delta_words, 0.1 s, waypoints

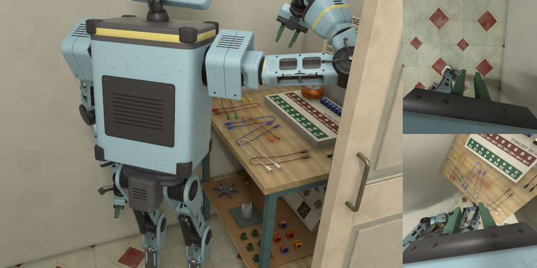R 290 416 1325, -22 91 35, 88 34 -33, 40. L -409 1208 1302, -25 97 -7, -14 4 99, 20. Base. Camera 1682, -1 52 86, 100 2 0

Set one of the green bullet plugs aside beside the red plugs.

R left 16 down 56 near 6 tipaway 4 tipleft 7 L right 0 tipleft 1 B500500500
